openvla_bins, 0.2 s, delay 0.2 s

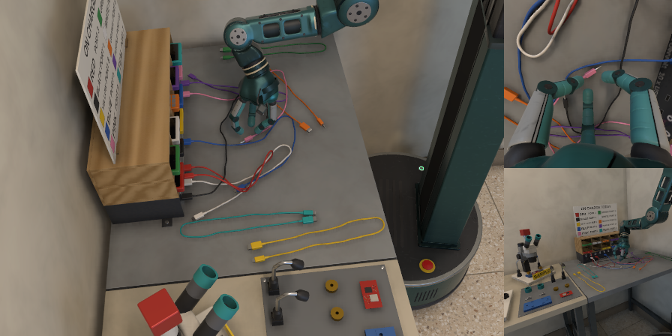R 0 -106 1388, -14 72 68, -88 -40 25, 26, tips 0 -16 153, 29 16 152, -13 7 153. Base. Camera 1058, -6 -62 -78

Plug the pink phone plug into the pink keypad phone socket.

128 132 133 135 137 121 45 128 128 128 128 128 128 128 128 128 128 128 128
